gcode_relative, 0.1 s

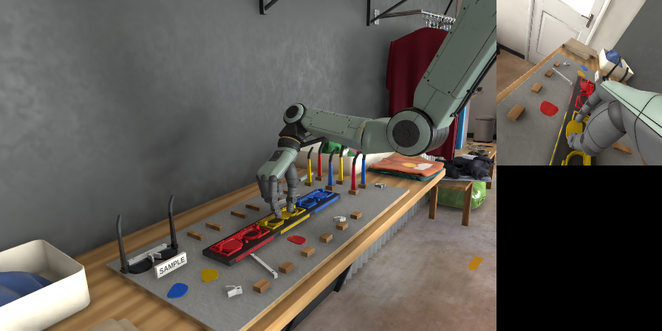R 512 220 65, -15 -1 -99, -21 98 2, 14, tips 20 32 149, 21 78 151, 8 54 78, -13 51 69. Base. Camera -265 715 436, 86 -44 -26, -47 -88 -5

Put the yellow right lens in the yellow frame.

G91 G1 X10.2 Y-12.1 Z0.6 A0.1 B0.0 C-0.6 S0.0
